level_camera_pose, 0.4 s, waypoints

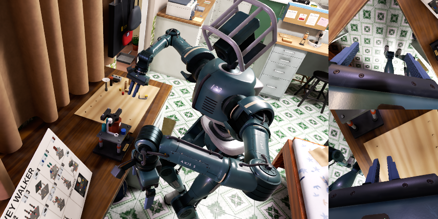R -64 743 1043, -25 92 -30, -87 -8 49, 19. L 25 639 414, 0 100 0, -37 0 93, 110. Base. Camera 930, 9 62 78, 99 -15 0
R484686511475592470413492549019 L506660354500600500463500593110 B500500500

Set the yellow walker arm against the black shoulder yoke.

R493702547459583461420488558019
